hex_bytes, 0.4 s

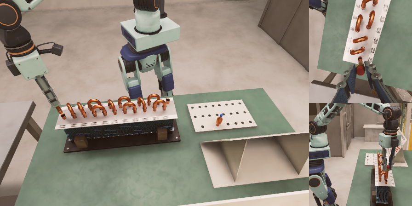R -348 438 434, 1 100 1, 59 0 -81, 24. Base. Camera 713, -1 73 68, 100 1 0

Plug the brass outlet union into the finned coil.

7FE80283F800800800D5E800800800
